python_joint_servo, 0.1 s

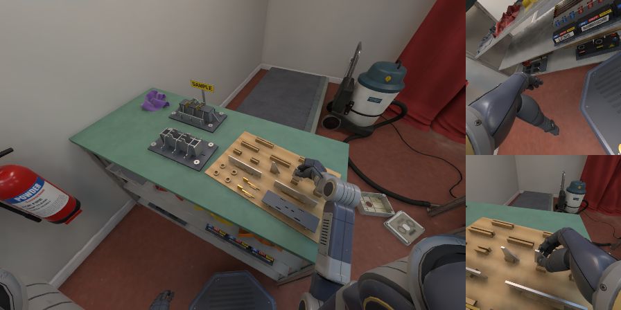R joints -11 -1 34 113 13 -62 28, 484 -296 945, 40 36 -84, 75 -66 8, 0, tips 15 41 124, 24 54 125, 6 54 126, -10 41 58, -21 41 52. L joints -26 -31 8 37 17 30 4, 91 271 523, 0 0 -100, -100 0 0, 96, tips 15 12 123, 21 -106 124, 4 -106 125, -13 -107 122, -28 -104 102. Torso joints 651. Base. Head -4 49. Camera 109 -5 1509, 65 -4 -76, -6 -100 0
right.servo_j([-0.196, -0.016, 0.586, 1.970, 0.226, -1.087, 0.494])
right.gripper.move(0.000)
right.move_thumb(0.015, 0.041, 0.124)
right.move_index(0.024, 0.054, 0.125)
right.move_middle(0.006, 0.054, 0.126)
right.move_ring(-0.010, 0.041, 0.058)
right.move_little(-0.021, 0.041, 0.052)
left.servo_j([-0.456, -0.546, 0.134, 0.641, 0.291, 0.531, 0.066])
left.gripper.move(0.096)
left.move_thumb(0.015, 0.012, 0.123)
left.move_index(0.021, -0.106, 0.124)
left.move_middle(0.004, -0.106, 0.125)
left.move_ring(-0.013, -0.107, 0.122)
left.move_little(-0.028, -0.104, 0.102)
torso.move(0.651)
base.move(0.000, 0.000, 0.000)
head.move(-0.063, 0.857)

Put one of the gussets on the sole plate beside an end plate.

right.servo_j([-0.238, 0.062, 0.539, 2.014, 0.125, -1.186, 0.571])
right.move_thumb(0.017, 0.061, 0.116)
right.move_index(0.022, 0.045, 0.121)
right.move_middle(0.005, 0.043, 0.120)
right.move_ring(-0.010, 0.041, 0.057)
